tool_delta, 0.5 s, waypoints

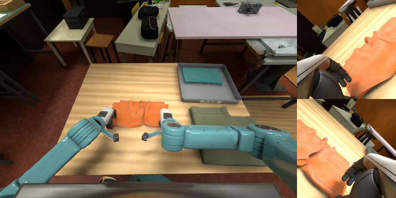R 69 534 233, 1 100 9, 11 -9 99, 34, tips 15 22 124, 21 72 125, 4 72 125. L -174 535 240, 0 100 8, -3 8 -100, 33, tips 15 -23 124, 21 -71 125, 4 -70 125. Base. Head 0 55. Camera 1302, 0 82 57, 100 0 0

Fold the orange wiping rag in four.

R500494531500500500501t500500500i500500500m500500500 L502503532500500500501t500500500i499499500m500500500 B500500500 E500500
